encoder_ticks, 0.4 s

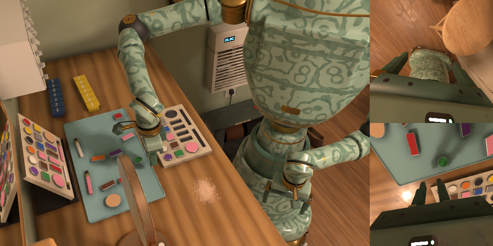R joints 70 64 -79 102 104 -95 117, 449 -356 858, -1 0 -100, -77 -64 1, 27. L joints 17 8 -45 94 51 -117 85, 346 59 686, 0 0 -100, 0 -100 0, 110. Torso joints 323. Base. Camera 1029 -32 1651, -67 -25 -70, -36 93 1
2840,2774,1149,3208,3234,970,3377,27,2243,2134,1531,3115,2632,718,3015,110,323,0,0,2048

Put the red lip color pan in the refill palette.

2850,2695,1176,2971,3248,976,3241,27,2243,2134,1531,3115,2632,718,3014,110,323,0,0,2048
